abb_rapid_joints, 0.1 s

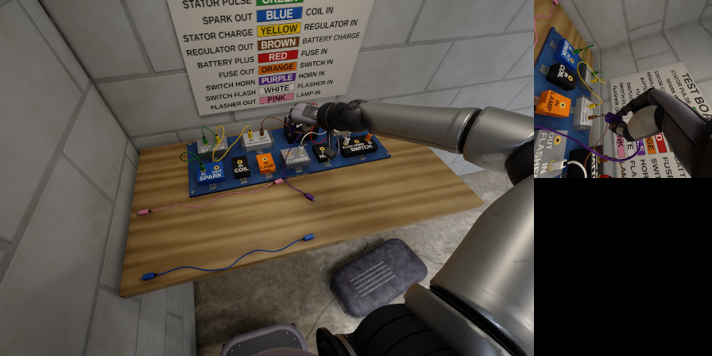R joints 139 56 24 98 0 -10 -98, 602 -221 208, 54 2 -84, 53 77 36, 3, tips 13 28 104, 13 49 105, 5 38 53, -8 37 47. Torso joints 800. Base. Head -14 52. Camera 124 -21 617, 60 -15 -78, -25 -97 0
MoveAbsJ [138.8,55.6,24.5,97.7,0.4,-10.3,-97.8], vmax, fine, tool0;
g_MoveTo 3.2;
Set_thumb [13.2,27.9,104.0];
Set_index [13.5,49.3,105.3];
Set_middle [5.2,38.0,52.8];
Set_ring [-8.3,36.5,47.1];
Set_torso [800.2];
Set_base [0.0,0.0,0.0];
Set_head [-14.2,51.5];

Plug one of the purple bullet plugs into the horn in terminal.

MoveAbsJ [131.7,57.3,27.7,85.7,-2.3,-19.4,-111.4], vmax, fine, tool0;
g_MoveTo 0.0;
Set_thumb [14.2,39.8,100.1];
Set_index [15.4,37.3,101.1];
Set_middle [5.2,38.1,53.2];
Set_ring [-8.3,36.6,47.2];
Set_base [0.1,-0.2,0.0];
